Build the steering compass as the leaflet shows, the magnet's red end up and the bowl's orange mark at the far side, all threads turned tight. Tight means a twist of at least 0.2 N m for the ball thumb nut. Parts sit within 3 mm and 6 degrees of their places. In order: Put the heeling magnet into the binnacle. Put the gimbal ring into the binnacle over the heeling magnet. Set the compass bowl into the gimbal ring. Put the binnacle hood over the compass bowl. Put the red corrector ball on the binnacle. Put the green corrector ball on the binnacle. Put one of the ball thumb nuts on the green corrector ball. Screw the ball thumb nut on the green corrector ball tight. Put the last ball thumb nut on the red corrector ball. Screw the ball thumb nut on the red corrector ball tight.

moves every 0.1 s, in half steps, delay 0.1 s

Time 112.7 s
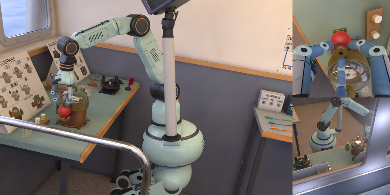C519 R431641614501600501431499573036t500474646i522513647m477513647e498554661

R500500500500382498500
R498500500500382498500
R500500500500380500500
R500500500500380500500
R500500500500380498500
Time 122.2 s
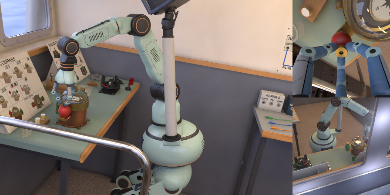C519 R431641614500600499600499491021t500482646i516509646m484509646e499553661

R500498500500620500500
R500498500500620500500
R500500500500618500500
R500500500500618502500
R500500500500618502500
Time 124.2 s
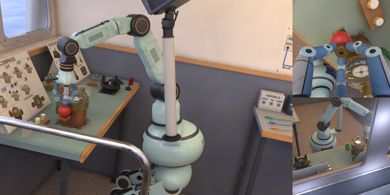C519 R431641614502600500485500599021t500482646i516509646m484509646e498554661

R500500500502616502500t500508497i490495495m510494495
R500500502500598502500t500503499i497498499m503498499
R500498502500572500500t500499500i501500500m499501500
R500500500500542500500t500498500i502501500m498501500
hold
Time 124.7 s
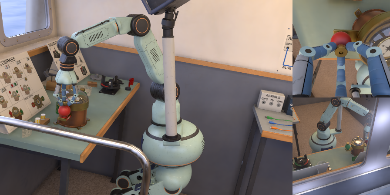C519 R431641614501600499566500575024t500480647i517510646m483510647e498554661

hold
hold
R500500500500472500500t500496500i503502500m496502500
R500500500500442500500i504502500m496503500
R500500500500412498500t500496500
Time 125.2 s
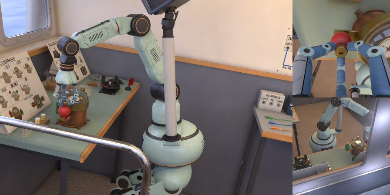C519 R431641614501600499558500582029t500477647i519511646m480511646e499553661

R500500500500390498500i502501501
R500500500500382500500
R500500500500382500500
R500500500500380498500
R500500500500380498500
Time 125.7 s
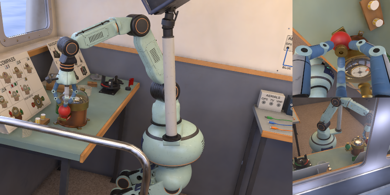C519 R431641614501600501460499592035t500474647i522513647m478513647e498554661

R500500500500378500500
R500498500498380500500
R500500500500380498500
R500500500500382498500
R500500500500380498500
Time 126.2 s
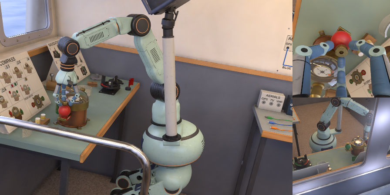C519 R431641614500600501400500504035t500474647i522513647m478513647e499553661

R500500500500380500500
R500500500500380500500
R500500500500380498500
R500500500500378498500
R500500500500380500500
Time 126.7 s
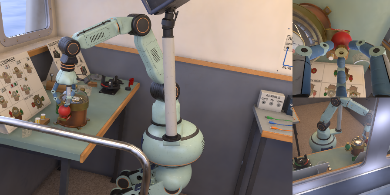C519 R431641614499600500464500407035t500474647i522513647m478513647e499553661

R500500500500382500500
R500500500500378500500
R500500500500380498500
R500500500500382498500
R500500500500380500500
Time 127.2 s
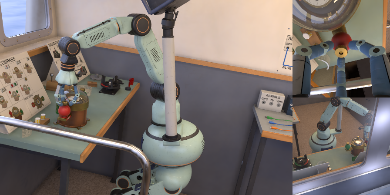C519 R431641614499600499559499419035t500474647i522513647m478513647e499553662

R500500500500378500500t500505500i495497500m504498500
R500500500500380500500
R500500500500384498500t500505500i495497500m504498500
R500500500500404498500t500505500i495497500m504497500
R500500500500428500500t500501500i495497500m504497500
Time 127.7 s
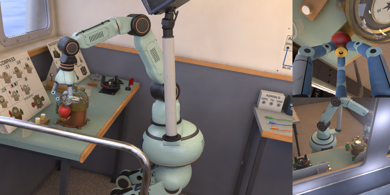C519 R431641614501600499599499515026t500479647i518510647m482511647e499553661

R500500500500460500500i499500499m504497500
R500500500500486500500t500503499i496497498m503499499
Rt500509497i491494495m508497496
Rt500512495i487491493m512495493
R500500500500506500500t500509496i489492494m510496495
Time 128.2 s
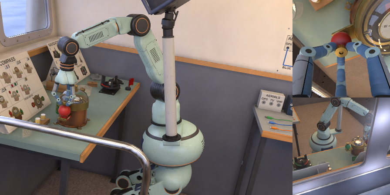C519 R431641614501600499592499540022t500481647i516510647m483509647e499553661

R500500500500528500500
R500500500500556500500
R500500502500586502500
R500500502500608502500
R500500500500616500500t500509496i487492493m510493494
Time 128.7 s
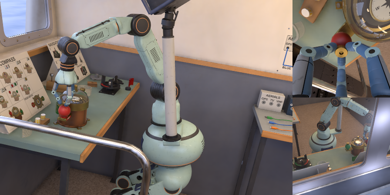C519 R431641614500600499600500491021t500482646i516509647m484510646e499553661

R500500500500620500500t500510496i486492493m512493494
R500500500500620500500t500511495i485491492m513492493
R500498500500622502500
R500500500500620502500
R500500500500620500500
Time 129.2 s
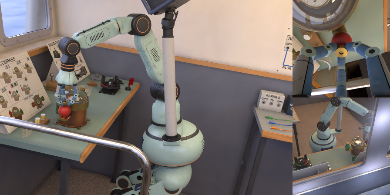C519 R431641614499600499535500406021t500482646i516509647m484510646e499553662

R500498500500620500500
R500500500500620500500
R500500500500622502500
R500500500500620502500
R500500500500620500500
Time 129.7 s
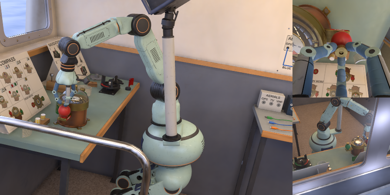C519 R431641614499600501432499427021t500482646i516509647m484509646e499553661

R500500500500620500500
R500500500500620500500
R500500500500622502500
R500500500500620502500
R500500500500620500500
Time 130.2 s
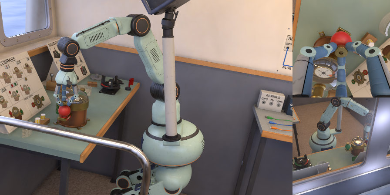C519 R431641614500600501405499531021t500482646i516509647m484509646e499554661

R500500500500620500500
R500500500502620500500
R500500500502622502500
R500500500500618502500
R500498500500618502500
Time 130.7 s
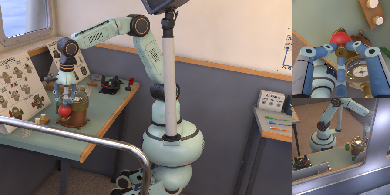C519 R431642614501600501486499599021t500482646i516509647m484509646e498554661

R500500502500618500500t500508496i488494494m509494495
R500500500500598500500t500503499i496498499m503498499
R500498500500570500500t500499500i501501500m499501500
R500500500500540500500t500497500i503502500m497502500
hold
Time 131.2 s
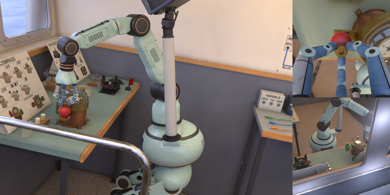C519 R431641614501600499568500574025t500480647i518510647m483511646e498554661

hold
Ri501501500
R500500500500496500500t500496500i504502500m497502500
R500500500500474500500i503502500
R500500500500446500500m497501500
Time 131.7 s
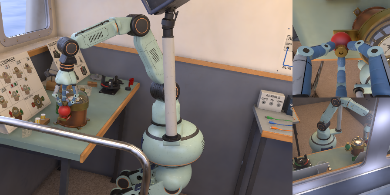C519 R431641614501600499566500575031t500476646i521512647m480512646e498554661

R500500500500416500500
R500500500500398500500
R500500500500390500500
R500500500500388500500
R500500500500386498500
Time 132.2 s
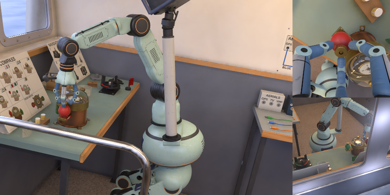C519 R431642614501600501485500599035t500474647i522513647m478513646e498554661

R500500500500390498500
R500500500500388498500
R500498500500386500500
R500500500500386500500
R500500500500386498500
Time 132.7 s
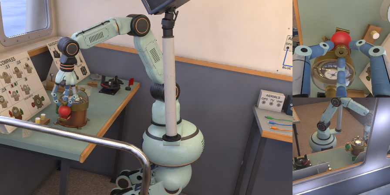C519 R431641614500600502407499536035t500474647i522513647m478513646e498554661

R500500500500388498500
R500500500500386498500
R500500500500386500500
R500500500500386500500
R500500500500388498500
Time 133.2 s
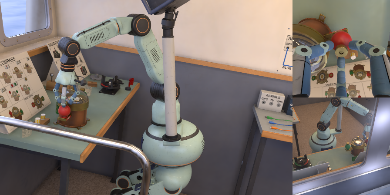C519 R431641614498600501423499436035t500474647i522513647m478513646e499553661

R500500500500390498500
R500500500500386498500
R500500500500388500500t500505500i495497499m504498500
R500500500500388500500
R500500500500390500500t500505500i495497500
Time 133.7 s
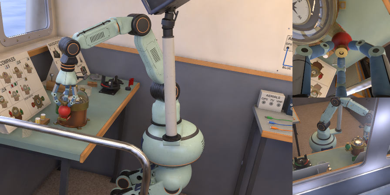C519 R431642614499600500517500401032t500477647i520512647m479512646e499553661

R500500500500406498500t500505500i496498500m504498500
R500500500500430498500t500505500i496498500m504498500
R500500500500460500500t500501500i499499500m500500501
Rt500504498i494496497m505497498
R500500500500498500500t500508496i489493494m510494494
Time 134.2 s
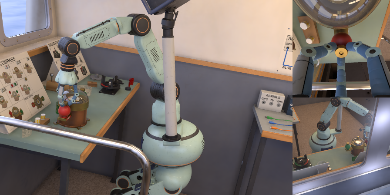C519 R431641614499600499573500431025t500480647i517510647m482510647e499553662

Rt500511494i486491492m514492492
Ri487492493m513493493
R500498500500504500500t500510495
R500498500500528500500
R500498500500554502500
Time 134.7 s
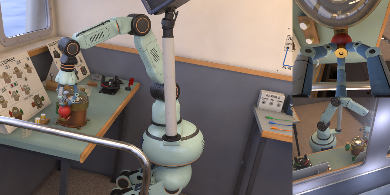C519 R431642614500600499570500429021t500482646i516509646m484510646e499553662

R500498500500578502500
R500498500500596500500
R500498500500600500500
R500498500500600502500
R500498500500604502500
